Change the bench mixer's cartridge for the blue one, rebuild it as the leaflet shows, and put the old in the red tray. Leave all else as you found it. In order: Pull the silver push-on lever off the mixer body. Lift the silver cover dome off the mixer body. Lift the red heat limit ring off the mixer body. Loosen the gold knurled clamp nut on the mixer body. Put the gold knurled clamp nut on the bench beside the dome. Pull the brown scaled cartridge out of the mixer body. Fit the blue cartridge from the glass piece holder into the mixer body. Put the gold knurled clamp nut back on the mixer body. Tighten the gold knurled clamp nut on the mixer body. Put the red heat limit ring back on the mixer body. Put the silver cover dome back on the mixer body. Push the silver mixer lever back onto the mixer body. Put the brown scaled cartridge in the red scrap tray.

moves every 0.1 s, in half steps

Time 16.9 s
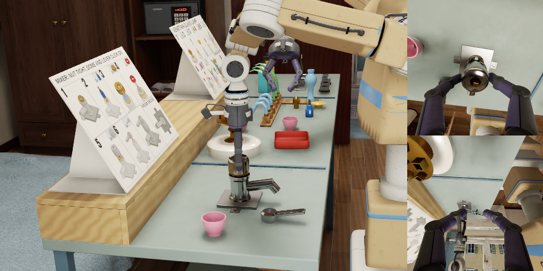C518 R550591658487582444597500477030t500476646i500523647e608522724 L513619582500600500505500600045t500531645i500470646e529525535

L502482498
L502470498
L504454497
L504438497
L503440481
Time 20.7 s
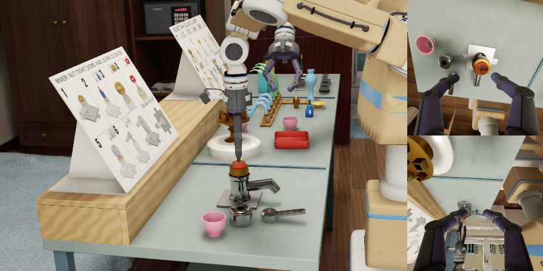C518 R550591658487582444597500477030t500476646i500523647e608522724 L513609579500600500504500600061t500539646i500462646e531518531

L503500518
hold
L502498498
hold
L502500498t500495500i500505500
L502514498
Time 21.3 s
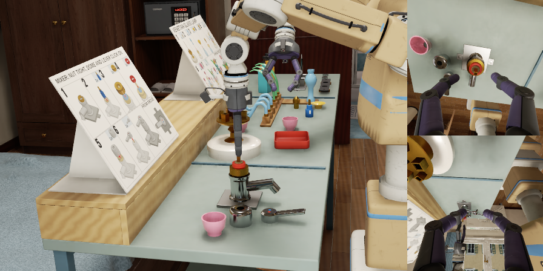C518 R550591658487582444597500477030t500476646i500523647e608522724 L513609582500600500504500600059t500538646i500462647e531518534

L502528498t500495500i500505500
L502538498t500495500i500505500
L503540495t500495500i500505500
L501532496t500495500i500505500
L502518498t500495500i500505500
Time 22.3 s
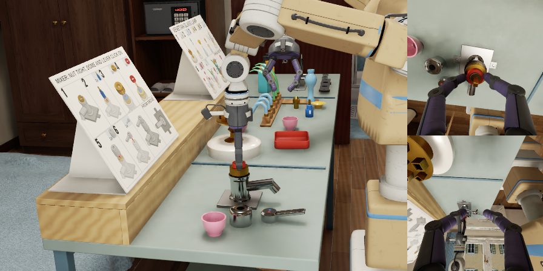C518 R550591658487582444597500477030t500476646i500523647e608522724 L514619582500600500504500600030t500523646i500477647e529525535

Lt500501500i500502500
Lt500495498i500508497
Lt500489496i500516494
Lt500484495i500521492
L502496498
L502494498t500485495i500521492
L502490498
L502486498
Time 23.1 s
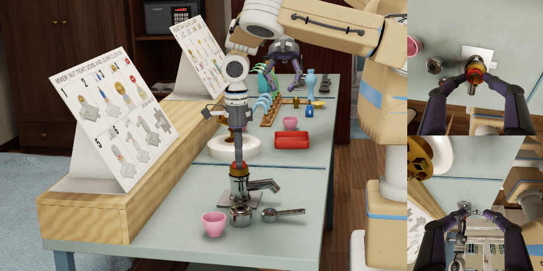C518 R550591658487582444597500477030t500476646i500523647e608522724 L514619582500600500504500600027t500522646i500478646e529525535

L502472498
L504462497
L502448498
L499444494
L478452480
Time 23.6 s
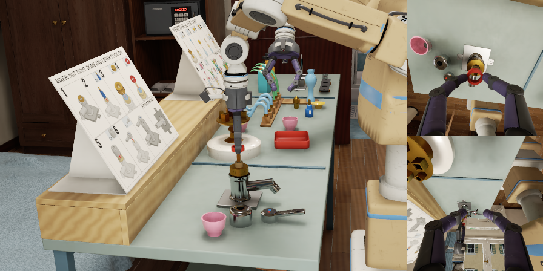C518 R550591658487582444597500477030t500476646i500523647e608522724 L513608581500600500504500600026t500521646i500479646e531518533

L454472462
L435496445
L426518438
L435546445
L449568456
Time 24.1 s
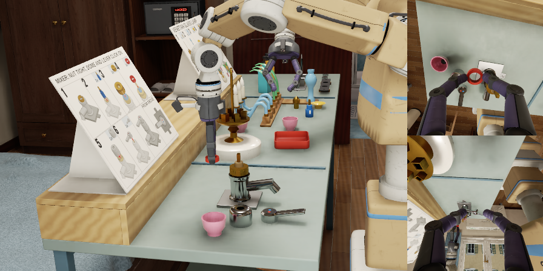C518 R550591658487582444597500477030t500476646i500523647e608522724 L496612569501600500504500600026t500521646i500479646e529521528

L471586473
L490598488
L499596496
L502584500
L504566497
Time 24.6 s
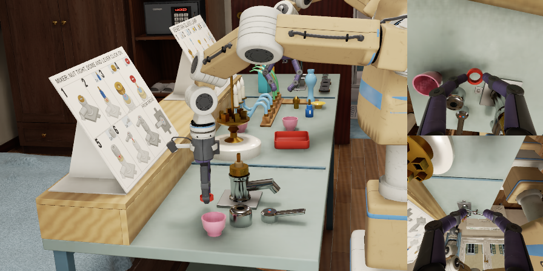C518 R550591658487582444597500477030t500476646i500523647e609522724 L493636566501600500504500600026t500521646i500479646e526536530

L504548497
L504530499
L504520499
L504510497
L502502498
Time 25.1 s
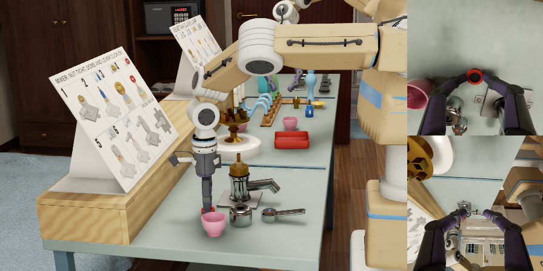C518 R550591658487582444597500477030t500476646i500523647e609522724 L493643566500600500504500600026t500521646i500479646e525542532

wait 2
Lt500489496i500515495
L502496498t500496499i500505499
L502494498t500501500i500499500
L504490497t500503500i500497500
L504470497t500505500i500496500
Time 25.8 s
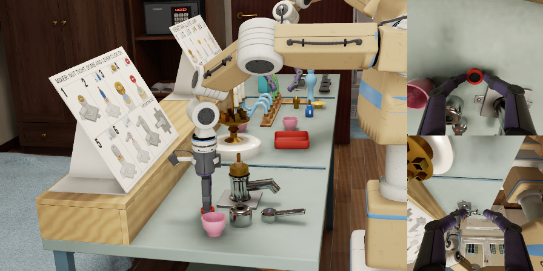C518 R550591658487582444597500477030t500476646i500523647e608522724 L493642566500600500504500600030t500523646i500476647e525542531

L502446498500498500500t500516500i500486500
L502420498500492500500t500513500i500488500
L504404497500484500500
L508396501500468500500t500502500
L518400509500452498500
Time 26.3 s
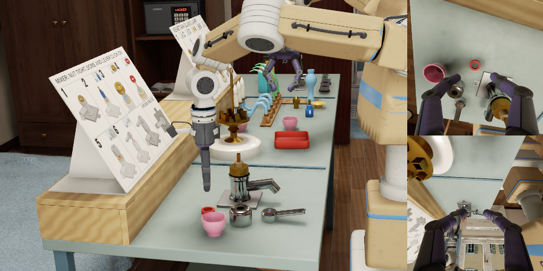C518 R550591658487582444597500477030t500476646i500523647e609522724 L493622567499600500492500600057t500537646i500464647e527529528

L539412525500432498500
L558432540500418498500e513462516
L575456553500412498500e513468526
L579478557500412498500e513476536
L565514545500424498500e504504534
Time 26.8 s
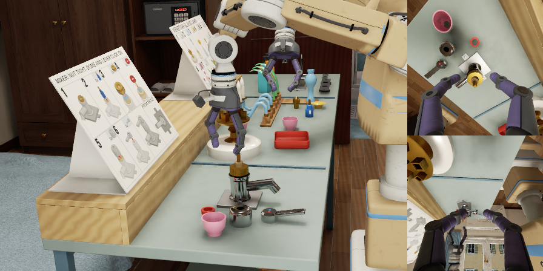C518 R550591658487582444597500477030t500476646i500523647e608522724 L508607578499600500430499571057t500537646i500464647e530519531

L544542529500438498500
L523560512502460500500
L509562502502476500500
L503552495500488500500
L502536498
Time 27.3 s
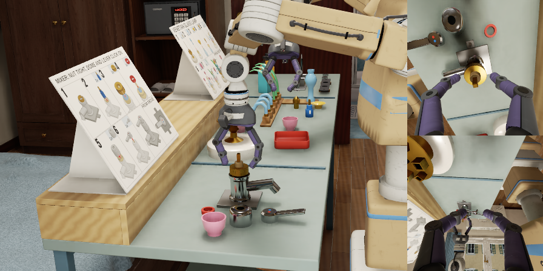C518 R550591658487582444597500477030t500476646i500523647e608522724 L513621582500600499410500543057t500537646i500464647e528528535

L502518498
L502504498
hold
hold
hold
Lt500495500i500505500
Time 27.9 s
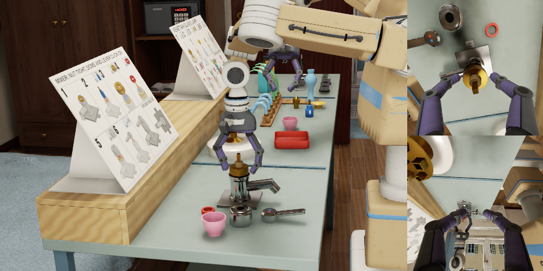C518 R550591658487582444597500477030t500476646i500523647e608523724 L513623582500600499410500543057t500537646i500464647e527530535

hold
L502498500t500495500i500505500
Lt500495500i500505500
Lt500495500i500505500
Lt500495500i500505500
Lt500494498i500509498
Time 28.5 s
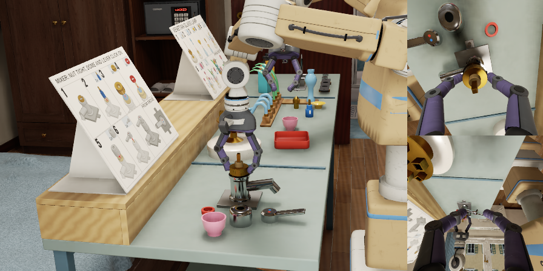C518 R550591658487582444597500477030t500476646i500523647e608523724 L513623582500600499410500543041t500529646i500471646e527530535

Lt500480493i500529490
Lt500467486i500545477
Lt500464483i500549472
L503496495500494500500t500464483i500550472
L503496495500482500500
L503496495500468500500
L504496497502454500500
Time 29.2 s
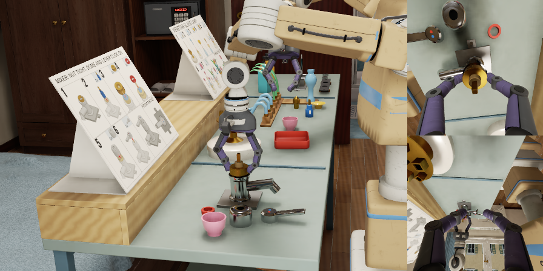C518 R550591658487582444597500477030t500476646i500523647e609523724 L513623582500600499405500532039t500528645i500472646e527531535

L504496497502434500500
L504496497500410500500e501502506
L504496497500396500500
L504496497500390500500e501498504
L502496498500388500500
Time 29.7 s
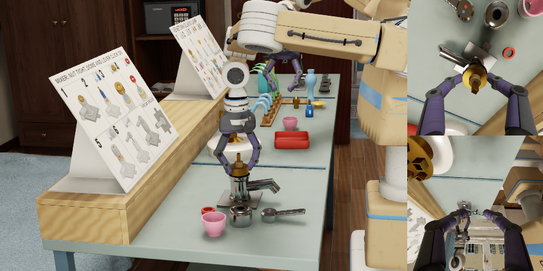C518 R550591658487582444597500477030t500476646i500523647e609523724 L513623582500600500411500455039t500528645i500472646e527532534

L502496498500392500500e501498506
L504496497500390500500
L504496497500392500500e501500504
L502496498500390500500e500500502
L502496498500390502500e500498502
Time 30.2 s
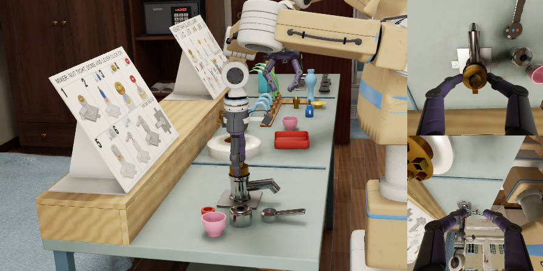C518 R550591658487582444597500477030t500476646i500523647e608522724 L513623582501600500487500401039t500528645i500472646e527532535

L502496498500390502500e500500502
L502496498500390500500e500498502
L502496498500390500500e500500502
L502496498500390500500
L501496496500402500500
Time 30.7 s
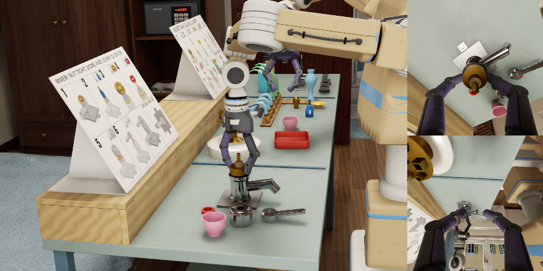C518 R550591658487582444597500477030t500476646i500523647e608522724 L514623582500600500575500434039t500528645i500472646e527533534

L501496496502426500500e497512496
L501496496500454502500
L501496496500478500500
L501496496500494500500
hold
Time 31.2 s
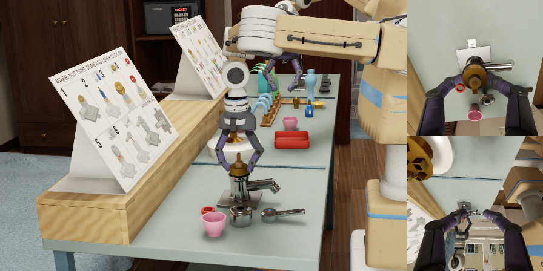C518 R550591658487582444597500477030t500476646i500523647e608522724 L514623582501600500595500467039t500528645i500472646e526535533

hold
L501496496500504500500t500481494i500528490
L501496496500510500500t500501500i500501500
L501496496500530500500t500502500i500498500e503488508
L502498498500556500500t500504500i500496500
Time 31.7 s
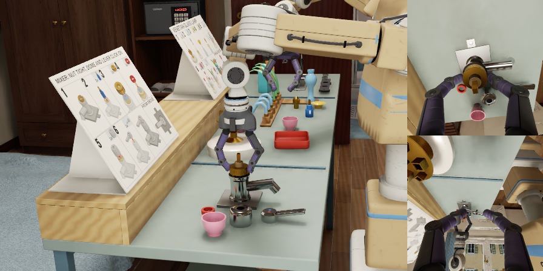C518 R550591658487582444597500477030t500476646i500523647e608522724 L513623582500600500591500458043t500530646i500470646e526533534

L502498498500588500500
L504498499500612500500
L504498497500622500500t500501500i500499500e508474513
L502498498500624500500t500501500i500499500
L502496498500622500500
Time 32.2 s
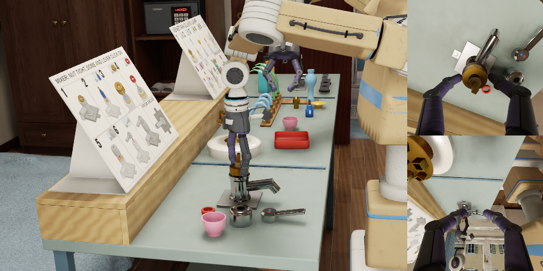C518 R550591658487582444597500477030t500476646i500523647e608522724 L513623582500600500519500402049t500533646i500468646e528528536

L502496498500624500500
L502498498500624500500t500501500e511474514
L502498498500624500500
L504498497500624500500e506488509
L503498495500624500500e500500502
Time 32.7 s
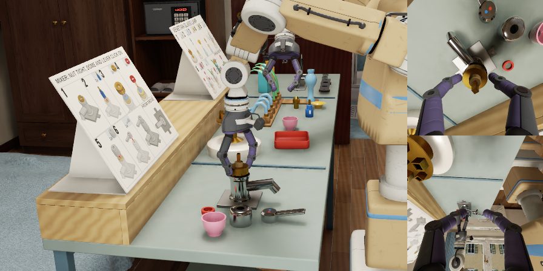C518 R550591658487582444597500477030t500476646i500523647e608522724 L514623582500600499420500440050t500534646i500467646e530522538

L501498496500622500500
L502496498500624500500e500502502
L502496498500624500500e498506500
L502498498500624500500e498506500
L502498498500626500500e498504502
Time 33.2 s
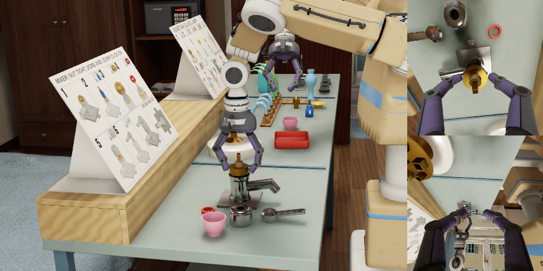C518 R550591658487582444597500477030t500476646i500523647e608522724 L513623582500600500410500544050t500534646i500467646e530522538

L502498498500624500500
L502498498500624500500e500500502
L502498498500624500500e498506498
L502498498500624500500
L502498498500624500500e500500502
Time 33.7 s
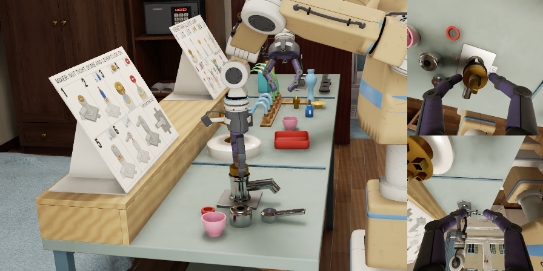C518 R550591658487582444597500477030t500476646i500523647e608522724 L513623582500600500500500600050t500534646i500467646e530522539

L504496497500624500500e497506496
L502496498502626500500e497506496
L501498496500624500500e500502500
L501498496500618500500
L502498498500596500500
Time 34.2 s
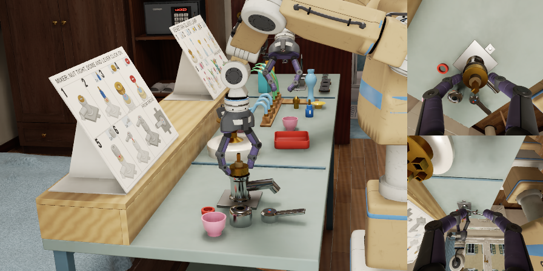C518 R550591658487582444597500477030t500476646i500523647e608522724 L513623582500600500590500544050t500534646i500467646e530522538

L502496498500568500500
L504498497500538500500
hold
hold
hold
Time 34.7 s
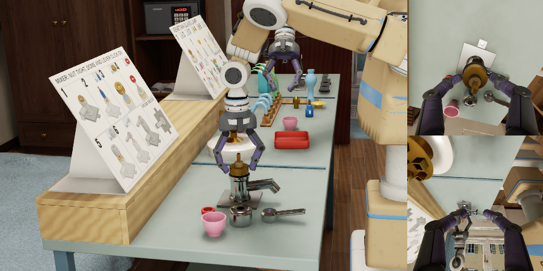C518 R550591658487582444597500477030t500476646i500523647e608522724 L514623582500600500599500514050t500534646i500467646e531520539

L502498498500498500500t500496500i500505500
L502498498500490500500
L502498498500470500500t500496500
L501496496500444500500t500499500i500499500
L502496498502412500500t500492498i500513497
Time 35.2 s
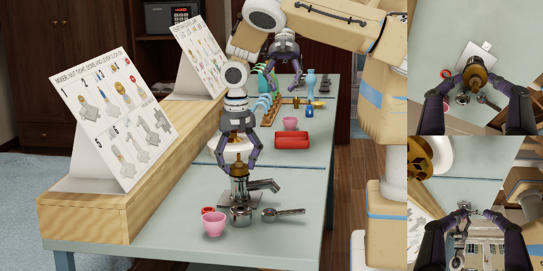C518 R550591658487582444597500477030t500476646i500523647e608522724 L513623582500600500591500541045t500531646i500470646e531521539

L504498497500390502500t500483495i500525492
L502498498500378502500t500476492i500535486
L502498498500378500500
L502498498500376500500t500476492i500535486
L502498498500374500500
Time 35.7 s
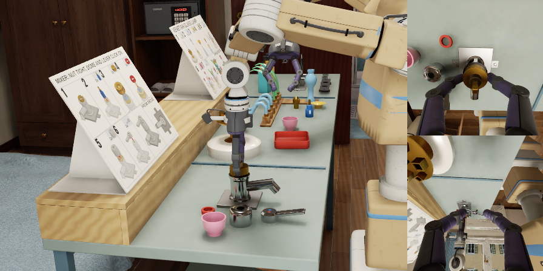C518 R550591658487582444597500477030t500476646i500523647e608522724 L513623582500600500506500600040t500529645i500472646e528527536

L502498498500374500500i500534486
L502498498500378500500
L502498498500374500500e498510502
L502498498500378502500
L502498498500378502500e501498504
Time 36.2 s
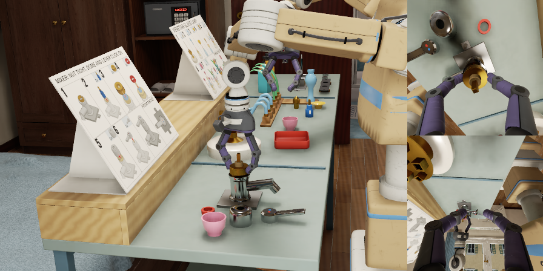C518 R550591658487582444597500477030t500476646i500523647e608522724 L513623582499600500413500550040t500529645i500472646e527532534

L501498496500374500500
L501498496500374500500e501500506
L501498496500376500500e501502504
L501498496500376500500e500498502
L501498496500376500500e501500504
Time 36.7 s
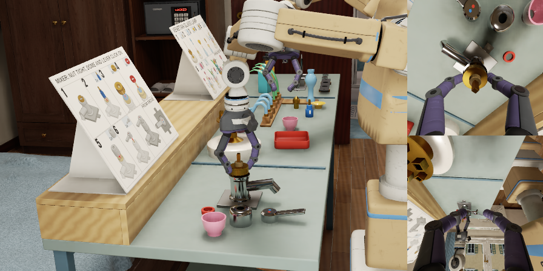C518 R550591658487582444597500477030t500476646i500523647e608522724 L513623582500600500417500444040t500528645i500472646e527532534

L501498496500376500500e501500504
L501498496500376500500e501502506
L501498496500376500500e500500502
L503498495500376500500e500500500
L503498495500376502500e500502502
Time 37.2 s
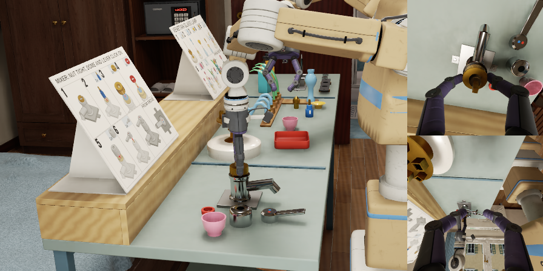C518 R550591658487582444597500477030t500476646i500523647e608522724 L513623582501600500514500401040t500528645i500472646e527532534

L501498496500376500500e500500502
L501498496500376500500
L504498497500382500500
L503498495500402500500e498514500
L503498495500430500500
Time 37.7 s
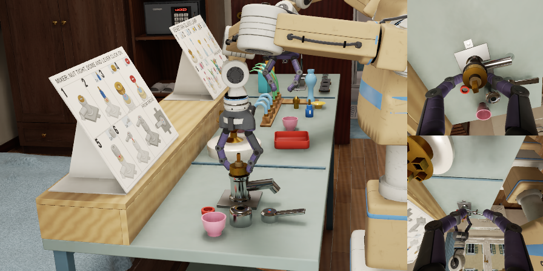C518 R550591658487582444597500477030t500476646i500523647e608522724 L513623582501600500590499457040t500528645i500472646e526534534

L504498497500462502500
hold
hold
hold
L501498496500504500500t500482495i500527491e501496504
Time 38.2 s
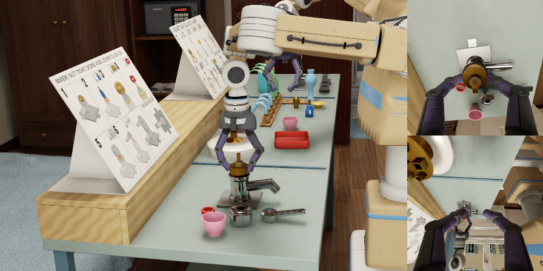C518 R550591658487582444597500477030t500476646i500523647e608523724 L513623582500600500594500467040t500528645i500472646e526534533

L501498496500510500500t500494499i500510498e501494504
L502498498500530500500t500501500i500499500e503490508
L504498497500556500500t500503500i500497500
L502498498500586500500t500503500i500497500
L502496498500610500500
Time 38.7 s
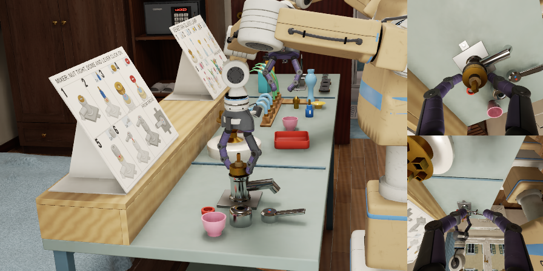C518 R550591658487582444597500477030t500476646i500523647e608523724 L513623582500600500568500426047t500532645i500468646e527532534

L502498498500620500500e506478511
L504498497500624500500i500499500
L502496498500622500500t500501500i500499500
L502498498500624498500e511474514
L502498498500626500500i500499500
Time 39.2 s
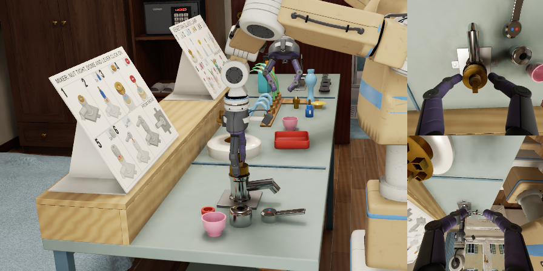C518 R550591658487582444597500477030t500476646i500523647e608522724 L513623582500600499464500407049t500533646i500467646e529525537

L502496498500626500500
L504496497500624500500e504494509
L502498498500622500500
L501498496500624500500e501500504
L502498498500624500500t500501500e498506502
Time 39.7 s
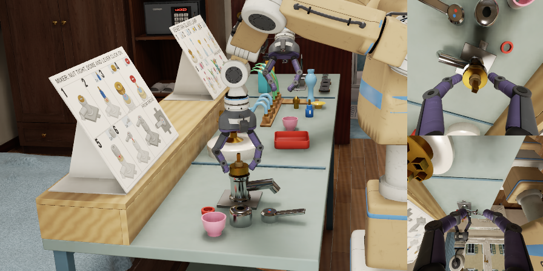C518 R550591658487582444597500477030t500476646i500523647e608522724 L513623582500600499400500491050t500533646i500467646e530522538

L502498498500622500500e498506500
L502498498500624500500
L502496498500624500500e500500502
L502496498500622500500e498506500
L501498496500622500500e498506500
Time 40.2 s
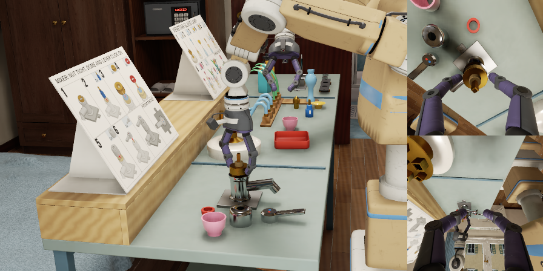C518 R550591658487582444597500477030t500476646i500523647e608522724 L513623582500600500448500585050t500534645i500467646e530522538

L502498498500624500500e500502502
L502498498500624500500
L504498497500626500500e500500500
L504498497500624500500e495510497
L504498497500622500500
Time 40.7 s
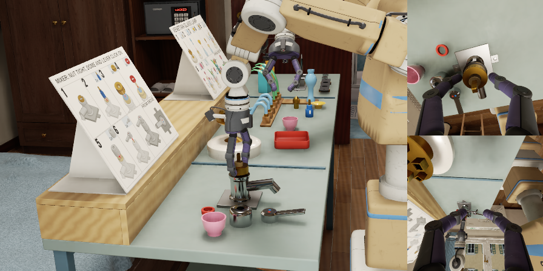C518 R550591658487582444597500477030t500476646i500523647e608522724 L514623582500600500553500585050t500534645i500467646e530522538

L501498496500622500500e500500502
L502496498500622500500
L502498498500596500500
L502498498500568500500
L501498496500536500500
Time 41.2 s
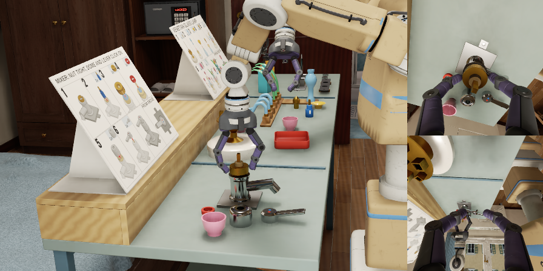C518 R550591658487582444597500477030t500476646i500523647e608522724 L514623582500600500599500516050t500534645i500467646e531520539

L502496498502514500500
hold
L502498498
Lt500496500i500505500
L502498498500496500500
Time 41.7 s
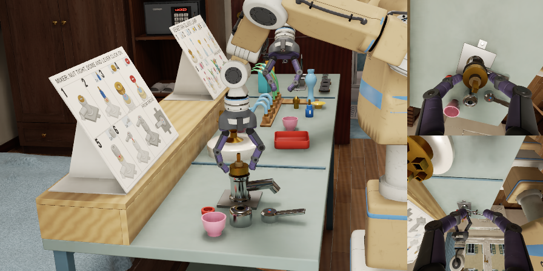C518 R550591658487582444597500477030t500476646i500523647e608522724 L513623582500600501599500513047t500532646i500469646e531520539

L502498498500490500500
L502498498500470500500t500499500i500500501
L502498498500444500500t500492499i500513497
L504496497500412500500t500483496i500526492
L503498495500390500500t500476492i500535485
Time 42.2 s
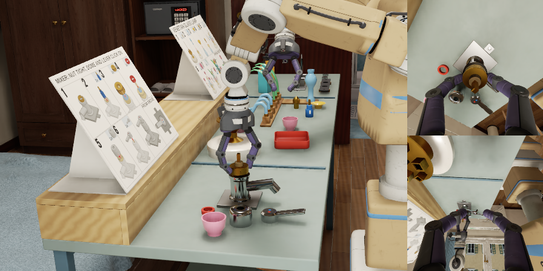C518 R550591658487582444597500477030t500476646i500523647e608522724 L513623582500600500581500559041t500529646i500472647e530522538

L501498496500380500500
L504498497500376500500t500475491i500536485
L504496497500376500500
L502496498500378500500
L502496498500376500500
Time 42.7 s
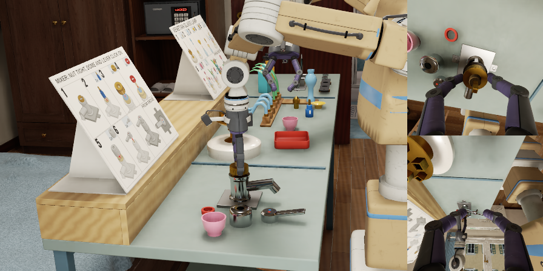C518 R550591658487582444597500477030t500476646i500523647e608522724 L513623582500600500484500599040t500529645i500472646e528528535

L504496497500374500500
L504496497500376500500e498512502
L502496498500376500500e501502506
L502496498500374500500e501500508
L502496498500376500500e499506504
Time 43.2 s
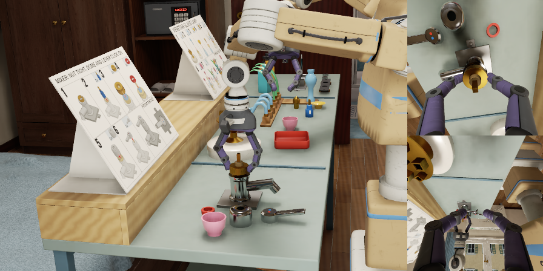C518 R550591658487582444597500477030t500476646i500523647e609522724 L513623582500600500404500529040t500529645i500472646e527531534

L502496498500378500500e501498506
L502498498500376500500e501500504
L502496498500376500500e501502506
L501496496500378500500e500502502
L501496496500376500500e501500504
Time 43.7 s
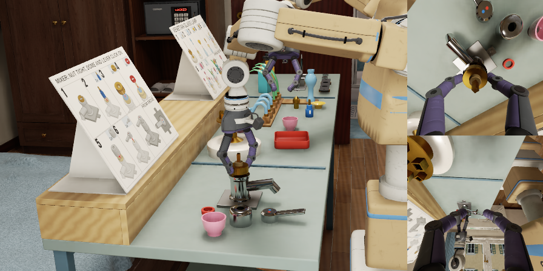C518 R550591658487582444597500477030t500476646i500523647e608522724 L513623582500600500431500427040t500528645i500472646e527532534

L501496496500374500500e501500504
L501496496500376500500e500500502
L501496496500376500500e500500502
L501496496500378500500e500500502
L501496496500376500500e500500502
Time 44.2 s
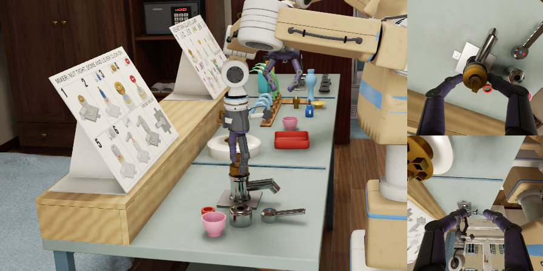C518 R550591658487582444597500477030t500476646i500523647e608522724 L513623582501600500535500406040t500528645i500472646e527531534

L501496496500378502500
L501496496500380502500e498512498
L501498496500400500500e501502504
L501498496500430500500
L503496495500464500500
